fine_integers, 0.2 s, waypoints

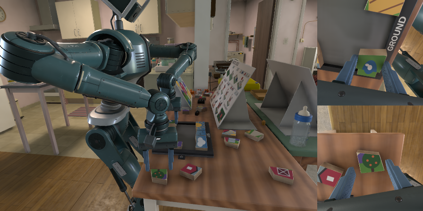R 243 -405 50, 0 0 -100, -99 -16 0, 60. L 255 -81 61, 2 26 -97, -100 9 0, 48. Base. Camera 319 -878 405, -13 94 -32, 99 13 -5
24259,-40465,4977,23954,-20296,-70,6009,25537,-8055,6104,-19797,21683,2590,4771,0,0,0

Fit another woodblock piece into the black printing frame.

24273,-40456,4588,23954,-20298,-66,6009,25546,-8049,5662,-19800,21680,2586,4538,-14,7,0
